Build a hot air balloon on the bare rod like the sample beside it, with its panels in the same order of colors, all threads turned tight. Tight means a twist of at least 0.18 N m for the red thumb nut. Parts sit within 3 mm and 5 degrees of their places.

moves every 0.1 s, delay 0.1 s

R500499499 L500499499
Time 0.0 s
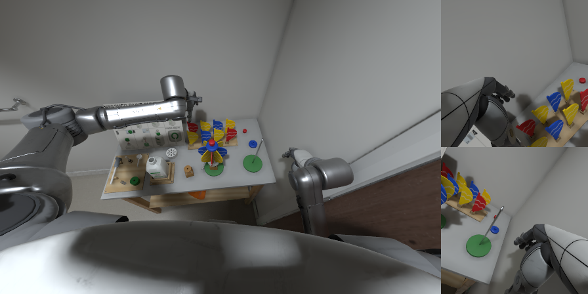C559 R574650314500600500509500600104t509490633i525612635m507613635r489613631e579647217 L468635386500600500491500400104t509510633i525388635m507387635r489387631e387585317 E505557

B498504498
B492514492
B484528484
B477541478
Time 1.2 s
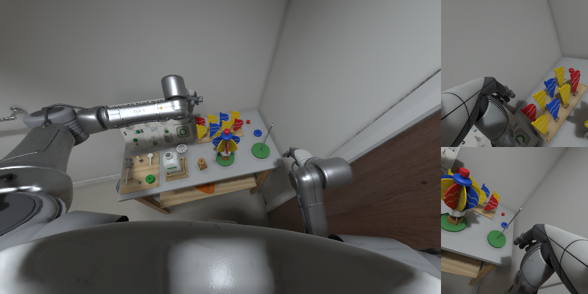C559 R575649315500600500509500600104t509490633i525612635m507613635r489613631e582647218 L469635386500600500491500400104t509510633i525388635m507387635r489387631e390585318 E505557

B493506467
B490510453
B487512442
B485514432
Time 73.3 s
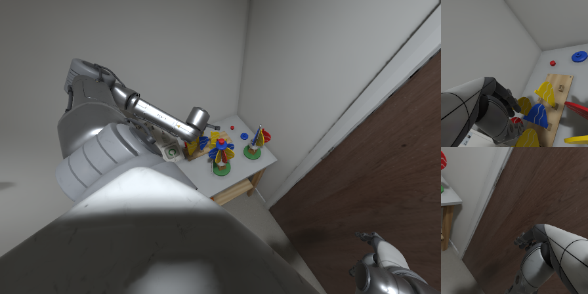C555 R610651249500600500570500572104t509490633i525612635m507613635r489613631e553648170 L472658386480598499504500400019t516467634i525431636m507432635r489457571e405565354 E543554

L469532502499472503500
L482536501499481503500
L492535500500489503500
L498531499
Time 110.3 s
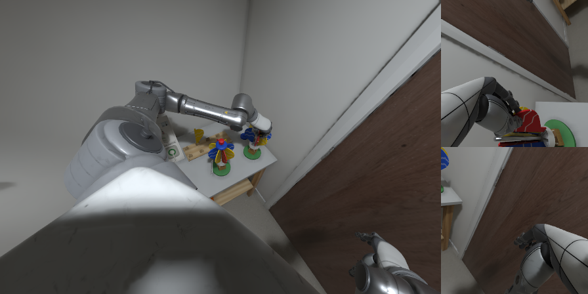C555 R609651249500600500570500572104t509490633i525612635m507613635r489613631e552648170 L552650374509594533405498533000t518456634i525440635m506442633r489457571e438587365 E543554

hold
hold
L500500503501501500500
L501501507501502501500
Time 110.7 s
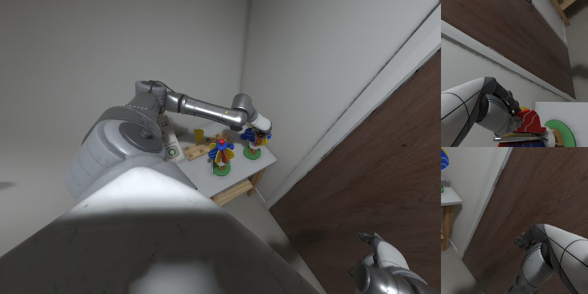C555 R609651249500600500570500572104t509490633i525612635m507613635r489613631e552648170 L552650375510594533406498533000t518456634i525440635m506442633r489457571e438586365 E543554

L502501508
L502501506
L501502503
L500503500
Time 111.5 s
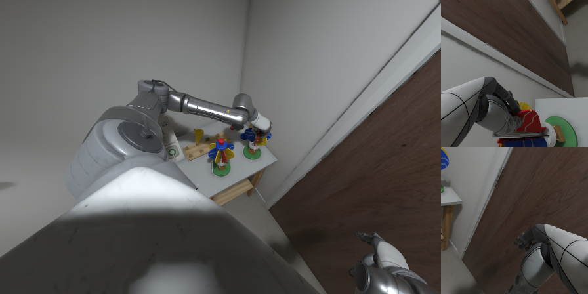C555 R609651249500600500570500572104t509490633i525612635m507613635r489613631e553648170 L553654378509594533406497535000t518456634i525440635m506442633r489457571e440586365 E543554

L500510499
L499509499
L499506499
L500503498
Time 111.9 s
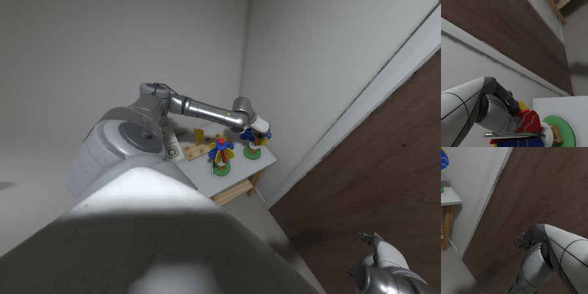C555 R609651249500600500570500572104t509490633i525612635m507613635r489613631e552648170 L553658378510594533407497536000t518456634i525440635m506442633r489457571e441589364 E543554

L500500498
hold
hold
Lt500498500i499504499m500503499
L500498498t500499500i500501500m500501500
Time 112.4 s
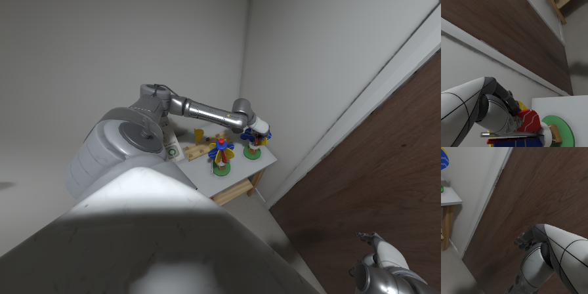C555 R609651249500600500570500572104t509490633i525612635m507613635r489613631e552648170 L553659378510594533407497536000t518456634i525440635m506442633r489457571e441589364 E543554

L500496498t500500499i500499500m500499500
L500494498t500499499
L499489496t500500499m500499499
L498482494500499500500i500499500m500499500
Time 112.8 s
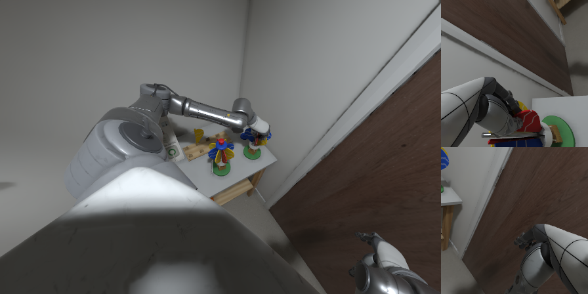C555 R609651249500600500570500572104t509490633i525612635m507613635r489613631e552648170 L553658378510594533407497536002t517458634i525439635m506440634r489457571e441589364 E543554

L497472493500497500500t500502500i500497500m500497500
L496465492500495500500t499508500i500493500m500493501e494484504
L491464493500492500500m500493501
L484469497500487500500m501495501
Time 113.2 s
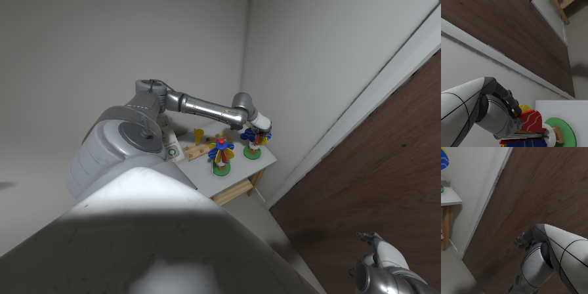C555 R609651249500600500570500572104t509490633i525612635m507613635r489613631e552648170 L552648376509594533405497532008t517460634i525435635m506437634r489457571e438584365 E543554

L473481505500482500500i500499501m501498501
L463491513501478500500t500501501
L453498520501471500500
L448500523501465500500
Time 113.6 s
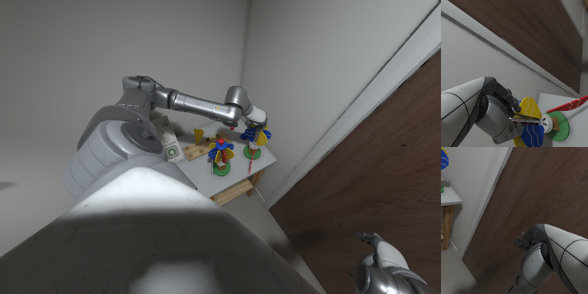C555 R609651249500600500570500572104t509490633i525612635m507613635r489613631e552648170 L542640378501594535400498509018t516466634i525431636m507432635r489457571e429582363 E543554

L447500523501462501500
L448500523501461501500
L451500523501461501500
L452500522501461501500e490503493
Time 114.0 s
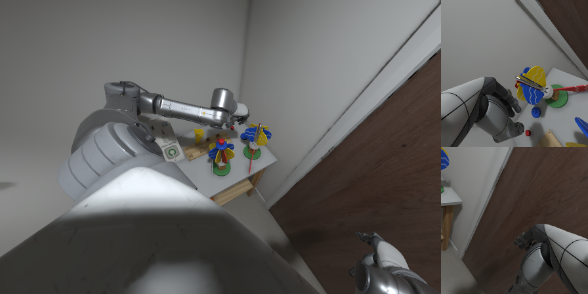C555 R610651249500600500570500572104t509490633i525612635m507613635r489613631e553648170 L520640388484594531409498460018t516467635i525432636m507432635r489457571e417583357 E543554

L452501522501461501500e494503495
L452502522501460501500e496504496
L451505522501460502500
L450508523501461502500
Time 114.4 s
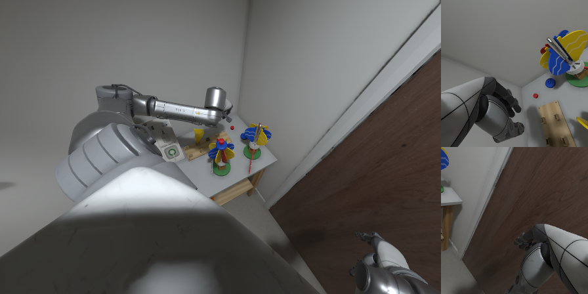C555 R610650249500600500570500572104t509490633i525612635m507613635r489613631e553648170 L500640397471594518443498418018t516467635i525432636m507432635r489457571e413584354 E543554

L451514523500462502500
L453522521500462502500
L459534518500464502500
L467545515500467502500e517530496
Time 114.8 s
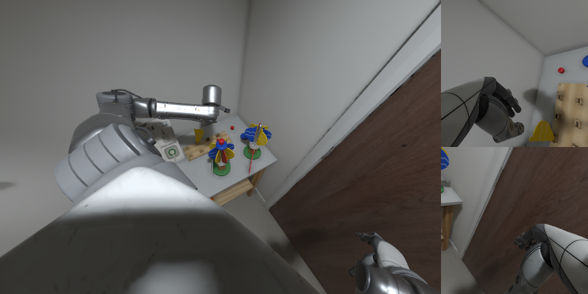C555 R610651249500600500570500572104t509490633i525612635m507613635r489613631e553648170 L483644406465594502487497401018t516467635i525432636m507432635r489457571e413588352 E543554

L478552510500472502500e522533496
L487552505501477501500e524532495
L494545501501486501500
L498536499
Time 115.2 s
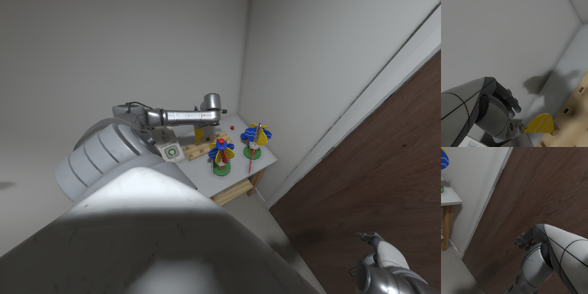C555 R610650249500600500570500572104t509490633i525612635m507613635r489613631e553648170 L470665411467593485535497406018t516467635i525432636m507432635r489457571e420601350 E543554

L499529498
L500523498500500500500
L500514498
hold
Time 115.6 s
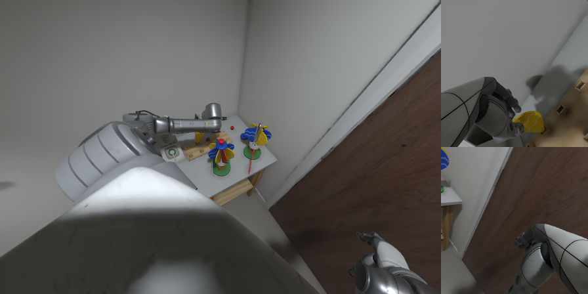C555 R609651249500600500570500572104t509490633i525612635m507613635r489613631e553648170 L469678411467593483539498408018t516467635i525432636m507432635r489457571e424607348 E543554

hold
hold
Lt501493500i500504500m500504500
Lt501491499m500505499
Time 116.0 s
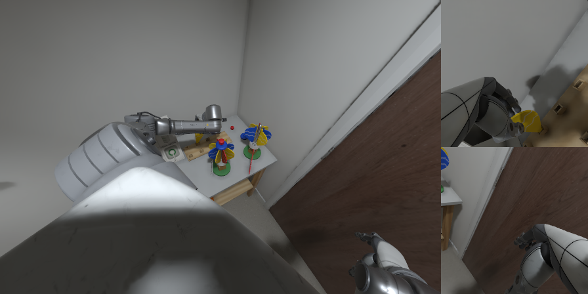C555 R609651249500600500570500572104t509490633i525612635m507613635r489613631e553648170 L470680411467593483539498408018t516467635i525432636m507432635r489457571e425608348 E543554

Lt502491499i500505499m500505499
Lt501492498i500506498m499506498
Li500506499m499505499
Lt501496499m499505498
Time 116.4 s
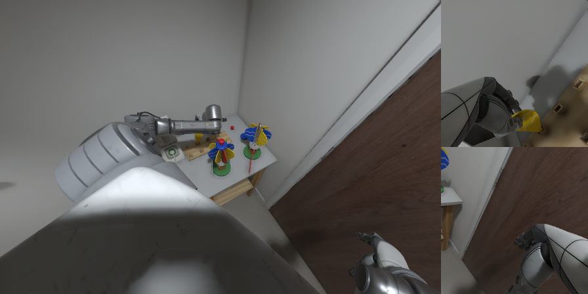C555 R609651249500600500570500572104t509490633i525612635m507613635r489613631e553648170 L470680411467593483539498408003t517457634i525437635m507438634r489457571e425608348 E543554

Lt501494499i499504499m500505498
Lt502491498i498506498m500506498
Lt502490498i498507498
Lt502488496i498507497m500506497
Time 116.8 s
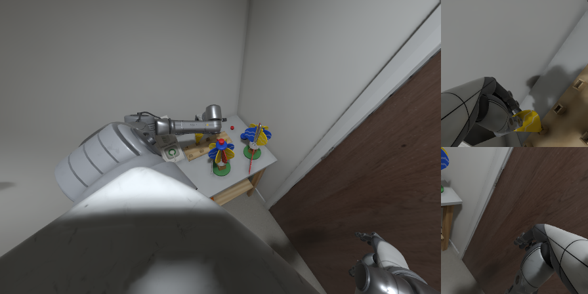C555 R609651249500600500570500572104t509490633i525612635m507613635r489613631e553648170 L470680411467593483539498408000t517457634i525440635m506441633r489457571e425608348 E543554

Lt503486495i499507497m500507496
Li499507497
L500497499
L500489499
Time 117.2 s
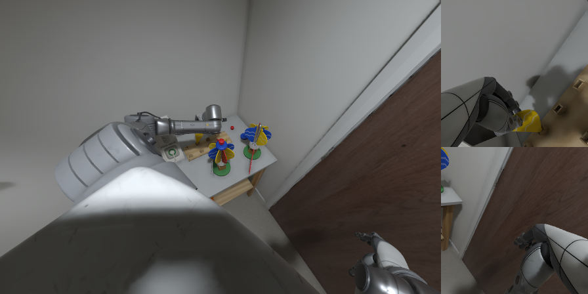C555 R609651249500600500570500572104t509490633i525612635m507613635r489613631e553648170 L470680411467593483539498408000t517456634i525440635m507441633r489457571e425608348 E543554

L500479499
L500469498501504500500
L503463496500510500500e484478506
L509461492500519500500
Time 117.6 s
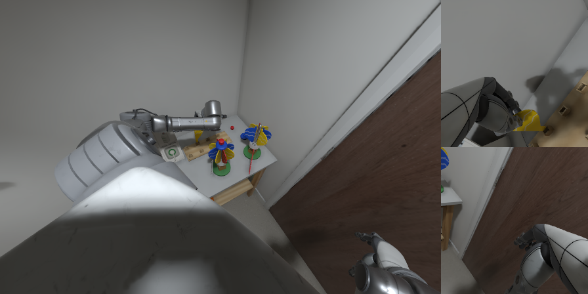C555 R609651249500600500570500572104t509490633i525612635m507613635r489613631e553648170 L470673411467593485538498407000t517456634i525440635m507441633r489457571e422605348 E543554

L516464488500528500500
L524473483500534500500
L529482480499537500500
L531487478499538499500
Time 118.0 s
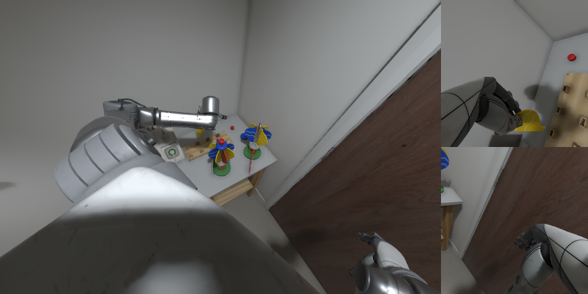C555 R610651249500600500570500572104t509490633i525612635m507613635r489613631e553648170 L477658407463593500497499400000t517456634i525440635m507441633r489457571e414594350 E543554

L530489479500539499500e484476500
L528490479500539499500
L527490480499539499500
L526490481499539499500
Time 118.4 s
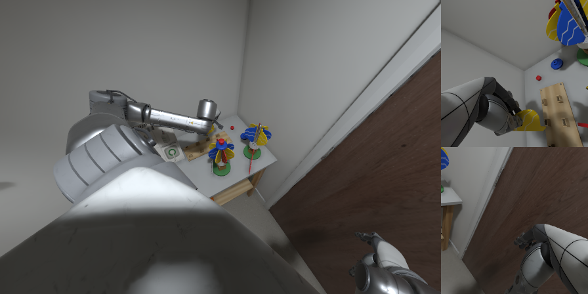C555 R610651249500600500570500572104t509490633i525612635m507613635r489613631e553648170 L488654400467593517451498413000t517456634i525440635m507441633r489457571e408586350 E543554

L525490482499539499500
L524491482499539499500
L524491482498539499500
L524490483498539499500
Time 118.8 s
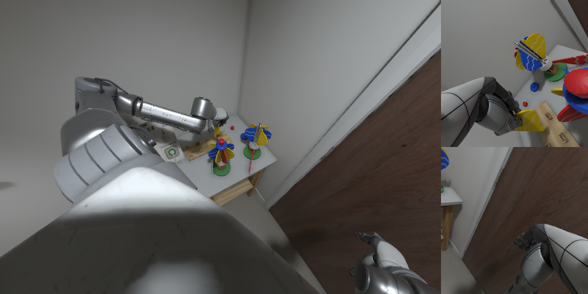C555 R610651249500600500570500572104t509490633i525612635m507613635r489613631e553648170 L498651394480593531413497451000t517456634i525440635m507441633r489457571e404576351 E543554

L525490484499539498500
L525490484499540499500
L525490484499539499500
L524489486499536499500
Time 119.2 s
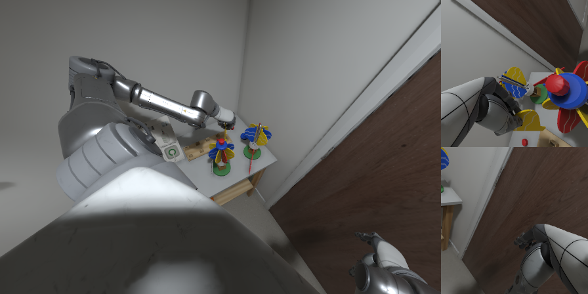C555 R610651249500600500570500572104t509490633i525612635m507613635r489613631e553648170 L509648387499593536400497504000t517456634i525440635m507441633r489457571e407564355 E543554

L522490487499532499500
L522490488499530500500
L523490487499530501500e532484517
Re502500500 L526491485499531501500e529501515
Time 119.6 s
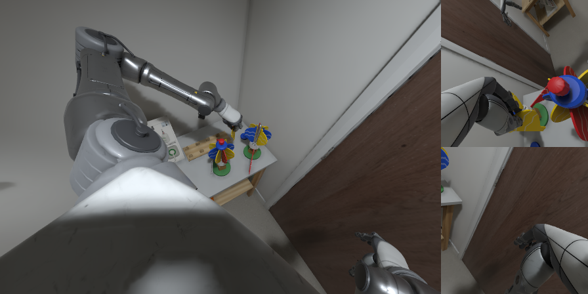C555 R610651249500600500570500572104t509490633i525612635m507613635r489613631e553648170 L520644381517593531416498554000t517456634i525440635m507442633r489457571e417550362 E543554

L531496488498531501500
L535501495499531500500
L536510503499526500500
L532515509499518500500
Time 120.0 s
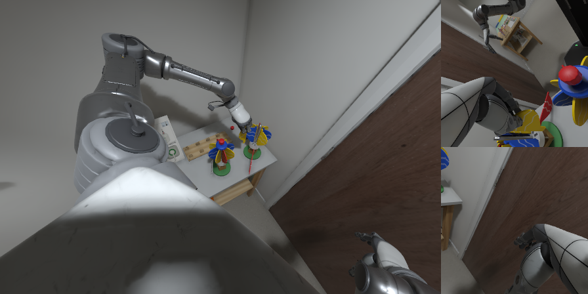C555 R609651249500600500570500572104t509490633i525612635m507613635r489613631e553648170 L531643378527594522442498581000t517456634i525440635m507442633r489457571e430554368 E543554

L525516511499509500500
L519513510500503500500
L510507505
L504502501
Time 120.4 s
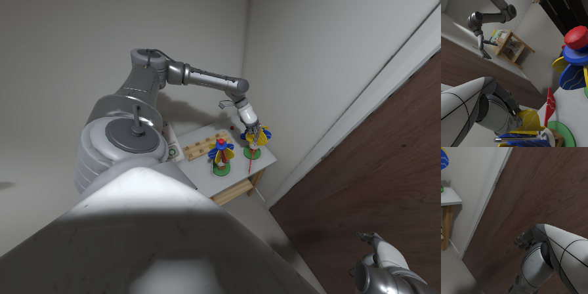C555 R609651248500600500570500572104t509490633i525612635m507613635r489613631e552648169 L542650382530594515457499590000t517456634i525440635m507442633r489457571e443565371 E543554

L500499499
hold
hold
L503500501502501501500
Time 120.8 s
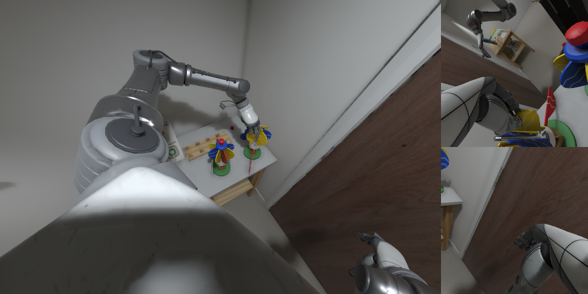C555 R609651248500600500570500572104t509490633i525612635m507613635r489613631e553648170 L543650382530594516457499590000t517456634i525440635m507442633r489457571e445565371 E543554

L506500503503501502500
L507500503503501502500
L507501502
L504502501
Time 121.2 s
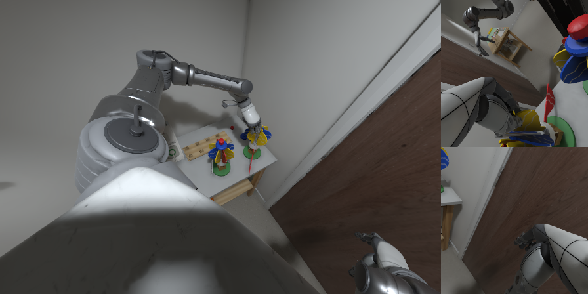C555 R609651248500600500570500572104t509490633i525612635m507613635r489613631e553648170 L545651384529594518458495591000t517456634i525440635m507442633r489457571e447566372 E543554

L501503500e506501501
L499504499
L500506498
L500509498
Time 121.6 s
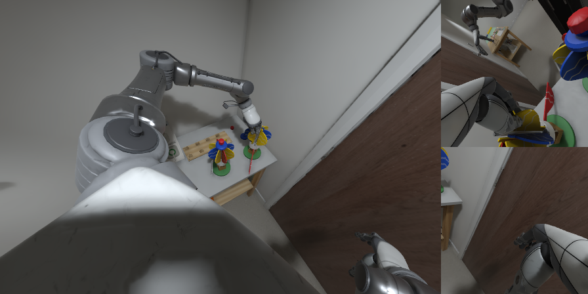C555 R609651248500600500570500572104t509490633i525612635m507613635r489613631e553648170 L545653384529594519458495591000t517456634i525440635m507442633r489457571e449566372 E543554

L500511499
L500514499t501496498m499505499
L501511500t501494496i500507497
L500508499t502493496i500507497
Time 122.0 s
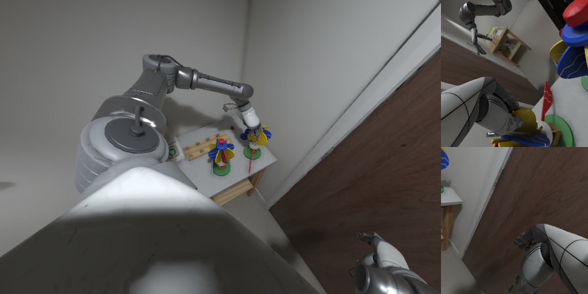C555 R609651249500600500570500572104t509490633i525612635m507613635r489613631e553648170 L545656384529594519458495591000t517457634i524440635m507442633r489457571e450569372 E543554

Lt503487495i499507497m500504498
L499503498i499505498
Lt502489497i498504499
hold
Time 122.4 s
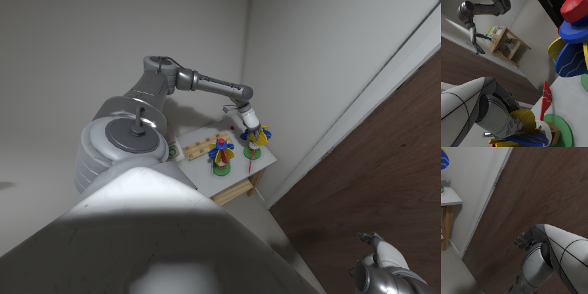C555 R609651249500600500570500572104t509490633i525612635m507613635r489613631e553648170 L546658384529594519458495591000t517459634i525443633m506444633r489457571e451570372 E543554

hold
L500498499
L500494499
L500493499t501493499
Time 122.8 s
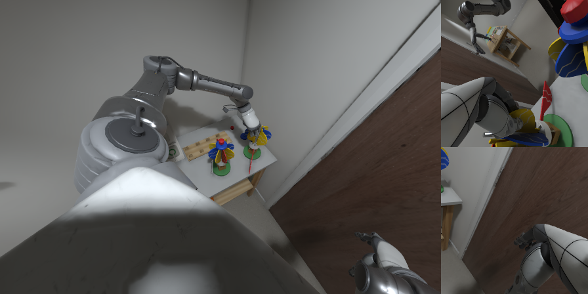C555 R609651249500600500570500572104t509490633i525612635m507613635r489613631e553648170 L545658384529594519458495591000t517459634i524442634m506444633r489457571e450570372 E543554

Lt501492499
Li499504499m499504498
Lt502489497m499505498
L498498498t503485495
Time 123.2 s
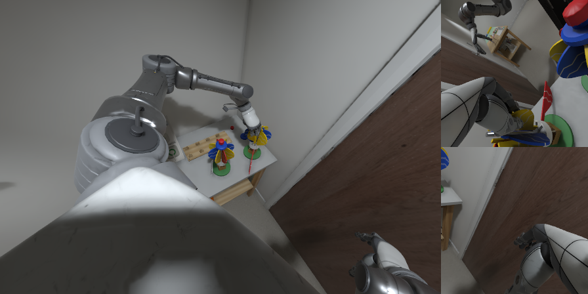C555 R609651248500600500570500572104t509490633i525612635m507613635r489613631e553648170 L545656384529594519458495591000t517459635i524442635m506443633r489457571e450569372 E543554

L492492493499500502500t503483494
L484485487498499504500e488485500
L479480483497499505500e486480500
L480482485497499505500
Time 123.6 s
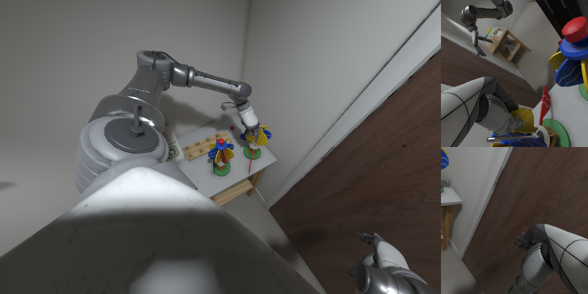C555 R609651248500600500570500572104t509490633i525612635m507613635r489613631e552648169 L542654382526595518458495590000t517457635i524440635m505443634r489457571e447566371 E543554

L494493493498499504500
L509506503498499503500
L518513509
L518512509
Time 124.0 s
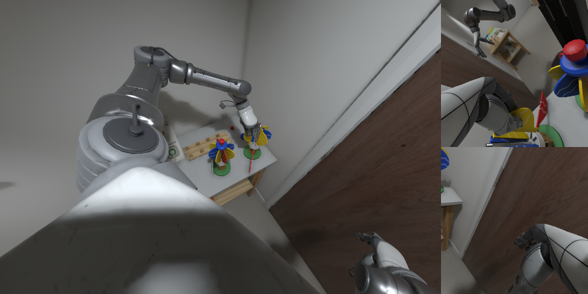C555 R610651249500600500570500572104t509490633i525612635m507613635r489613631e553648170 L540652380520597515456496590000t517457635i524440635m505443634r489457571e447563372 E543554

L510507504
hold
hold
L499498498
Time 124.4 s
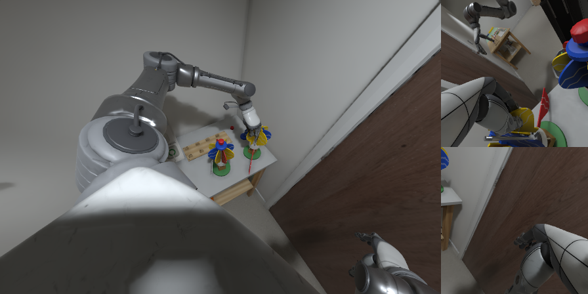C555 R609651248500600500570500572104t509490633i525612635m507613635r489613631e552648169 L543655382520597514456496590000t517457635i524440635m505443634r489457571e451567372 E543554

L501499500501501500500
L505499503502503502500
L507499505503506504500
L508499504
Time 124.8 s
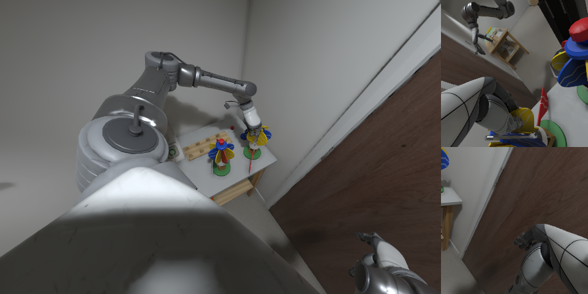C555 R609651249500600500570500572104t509490633i525612635m507613635r489613631e553648170 L544655383519597515459493591000t517457635i524440635m505443634r489457571e453567372 E543554

L506501502
L503502500501500500500
L501503499
L500504498
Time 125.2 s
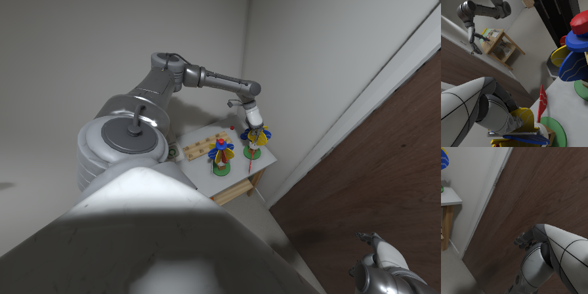C555 R609651248500600500570500572104t509490633i525612635m507613635r489613631e552648170 L546656384517597516462491592000t517457635i524440635m505443634r489457571e457568373 E543554

L500507499
L500509499e506504500
L500511499
L499510499
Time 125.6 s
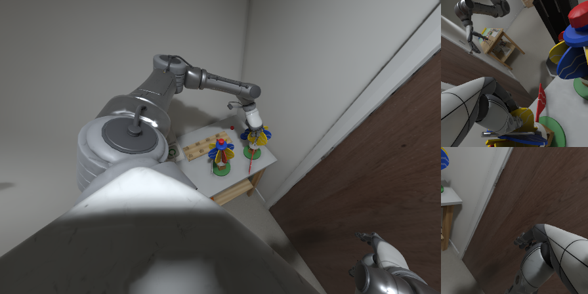C555 R609651248500600500570500572104t509490633i525612635m507613635r489613631e553648170 L546659384517597517462491592000t517457635i524440635m505443634r489457571e458569373 E543554

L499509498
L500505498
L500503498
L500500499
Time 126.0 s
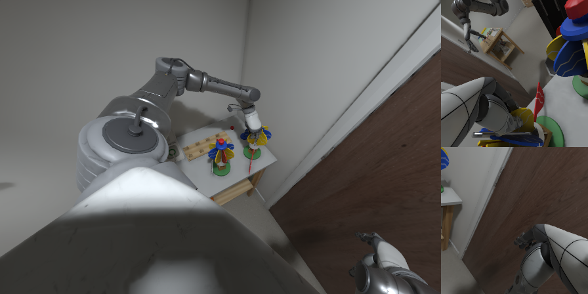C555 R609651248500600500570500572104t509490633i525612635m507613635r489613631e553648170 L546663384518597516462491592000t517457635i524440635m505443634r489457571e459571372 E543554

hold
hold
Lt500498499i500503499m500503499
Lt500501500i500501500m500501500
Li500499500m500499500
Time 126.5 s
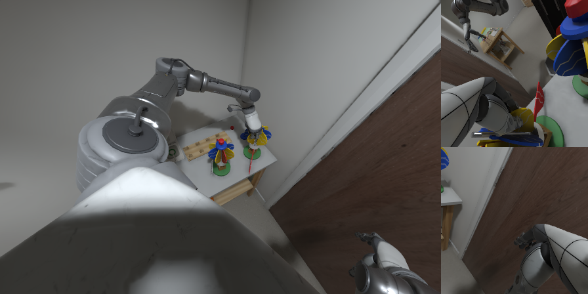C555 R609651248500600500570500572104t509490633i525612635m507613635r489613631e553648170 L546663384517597517462491592000t517457635i524440635m505443634r489457571e459571372 E543554

L500498499
L499496498t500499500i500498500m500498500
L499494498t500500499i500498500m500498500
L498488497t499505499i500495500m500495500
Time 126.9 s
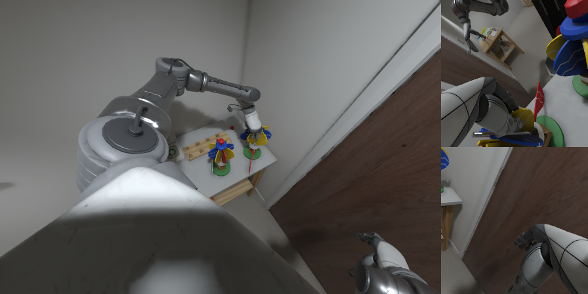C555 R609651248500600500570500572104t509490633i525612635m507613635r489613631e553648170 L546663384517597517462491592003t517459635i524439635m505442634r489457571e459571372 E543554

L498480496t499509499i501492500m500491500
L496469494t499507500i501494500m501492501
L494459492500501499500i501497500e486475502
L490448487500502498500i501500500e480468501
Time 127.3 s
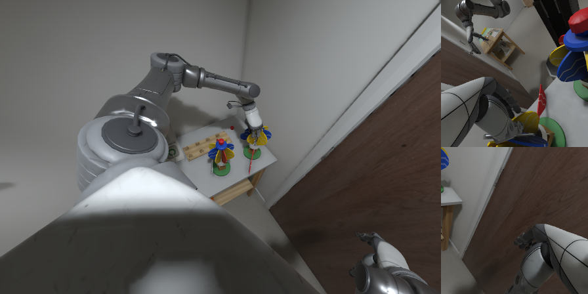C555 R609651248500600500570500572104t509490633i525612635m507613635r489613631e552648170 L545655383518597517462491592017t516466634i524432635m506433634r489457571e455567373 E543554

L486440481500504497500e472466498
Re501500501 L483436475500505496500e468465495
L481436471500505495500e466465492
L481438469500505494500e465468489
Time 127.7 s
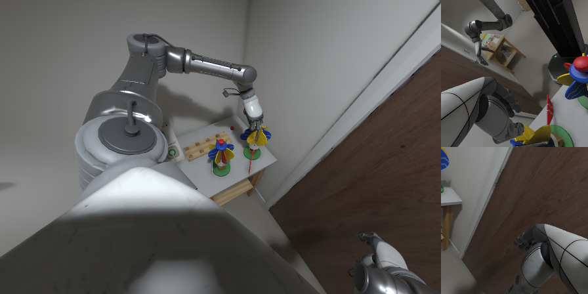C555 R609651248500600500570500572104t509490633i525612635m507613635r489613631e552648169 L540633377523596517466491594019t516467634i525432635m506432635r489457571e444553372 E543554

L481437469500506493500e468467487
L481438469500507493500
L481437469500507494500
L481438469499506494500
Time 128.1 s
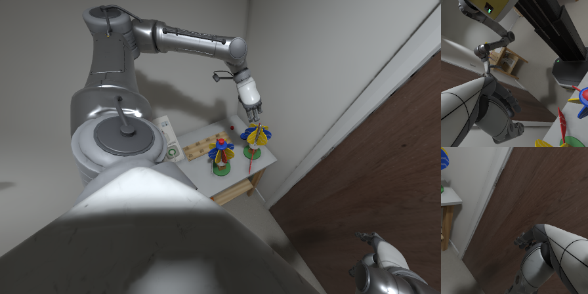C555 R609651249500600500570500572104t509490633i525612635m507613635r489613631e553648170 L534610366531594516471493596019t516467634i525432635m506432635r489457571e429538367 E543554

L481437469499506494500
L481438469499506494500
L481437469499506494500
L482439470499506495500
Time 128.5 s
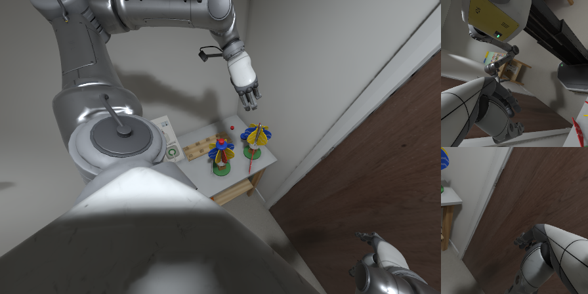C555 R609651249500600500570500572104t509490633i525612635m507613635r489613631e553648170 L525582353542590514480495598019t516467634i525432635m506432635r489457571e417528358 E543554

L483442472499505496500
L488453478499503497500
L492466484499502498500
L496482491
